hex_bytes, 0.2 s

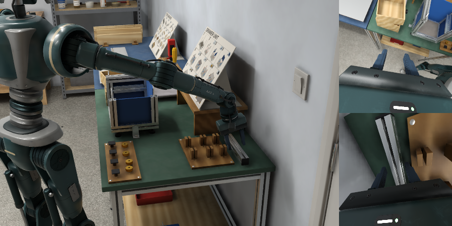R 258 785 1447, 25 97 5, -95 26 -18, 50. L -614 491 1892, 62 77 18, 27 0 -96, 46. Base. Camera 1641, -1 41 91, 100 2 0

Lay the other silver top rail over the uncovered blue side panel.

80282187B8008008008CA800800800800800800959800800800
